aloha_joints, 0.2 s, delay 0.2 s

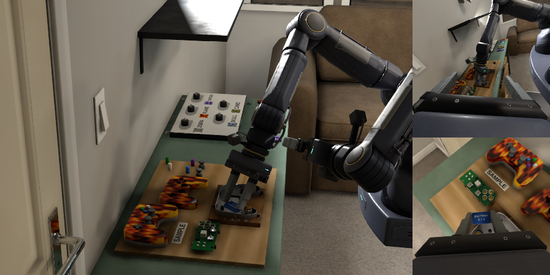R joints -17 63 26 90 107 -28 37, 503 168 899, 32 41 -85, 79 -62 0, 43. L joints 74 7 16 107 47 97 21, 323 346 1132, 44 -86 -26, -86 -31 -40, 110. Torso joints 539. Base. Camera 358 1631 1700, 13 -91 -39, -99 -15 1
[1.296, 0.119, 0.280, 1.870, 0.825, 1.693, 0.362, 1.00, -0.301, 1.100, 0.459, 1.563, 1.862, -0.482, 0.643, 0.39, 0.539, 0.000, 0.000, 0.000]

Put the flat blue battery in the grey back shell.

[1.296, 0.119, 0.280, 1.870, 0.826, 1.692, 0.362, 1.00, -0.443, 1.028, 0.266, 1.641, 1.727, -0.477, 1.159, 0.30, 0.539, 0.000, 0.000, 0.000]
